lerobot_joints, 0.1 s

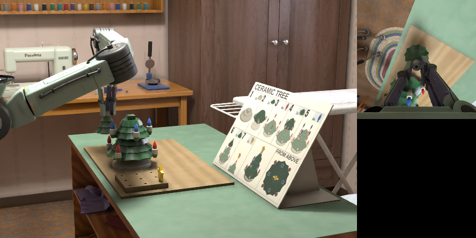R joints 15 111 -83 95 -69 95 -29, 640 300 156, 0 0 -100, 93 37 0, 20. Torso joints 588. Base. Camera 61 -1482 535, 42 88 -22, 90 -43 0
{"j1.pos": 14.6, "j2.pos": 110.8, "j3.pos": -82.9, "j4.pos": 94.7, "j5.pos": -68.7, "j6.pos": 94.8, "j7.pos": -29.2, "grip.pos": 16, "t1.pos": 587.8, "forward.pos": 0.0, "left.pos": 0.0, "turn_left.pos": 0.0}

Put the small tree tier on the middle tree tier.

{"j1.pos": 18.7, "j2.pos": 113.4, "j3.pos": -78.0, "j4.pos": 93.7, "j5.pos": -65.6, "j6.pos": 99.3, "j7.pos": -35.5, "grip.pos": 0, "t1.pos": 587.8, "forward.pos": 0.0, "left.pos": 0.0, "turn_left.pos": 0.0}
